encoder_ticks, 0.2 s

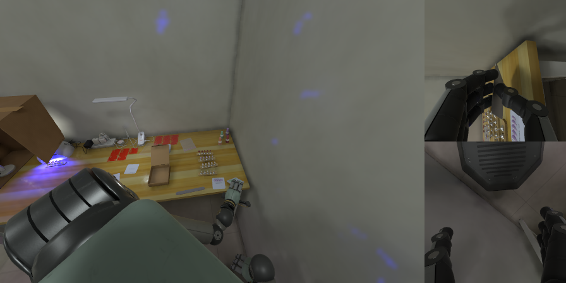R joints -15 15 -43 105 -1 -84 -44, 255 -52 720, 0 0 -100, 0 100 0, 126, tips 0 -75 145, 23 74 147, 0 74 147, -23 74 147. L joints 5 22 -63 82 63 -21 33, 552 185 821, 94 19 -28, -27 -10 -96, 0, tips 0 8 144, 23 -5 146, 0 -7 146, -23 -5 145. Torso joints 842. Camera 119 48 1574, 58 43 -69, 60 -80 0
1878,2214,1561,3240,2031,1091,1550,126,0,-75,145,23,74,147,0,74,147,-23,74,147,2108,2296,1332,2981,2761,1809,2418,0,0,8,144,23,-5,146,0,-7,146,-23,-5,145,842

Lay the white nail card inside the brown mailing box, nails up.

1878,2214,1561,3242,2031,1090,1550,126,0,-75,145,23,74,147,0,74,147,-23,74,147,2080,2401,1356,3106,2729,1761,2453,0,0,5,142,23,-4,145,0,-3,145,-23,-4,145,842
